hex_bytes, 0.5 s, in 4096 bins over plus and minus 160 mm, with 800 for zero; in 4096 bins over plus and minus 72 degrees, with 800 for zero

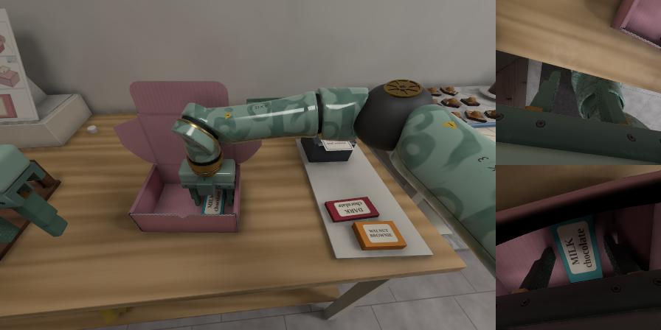R -86 403 291, 0 100 0, 100 0 -2, 69. L -289 241 130, -1 100 1, 99 0 14, 50. Base. Head -8 44. Camera 1220, 0 69 72, 100 0 0

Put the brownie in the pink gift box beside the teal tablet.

7FA80B5408008008005F58008008008008008008AA800800800800800
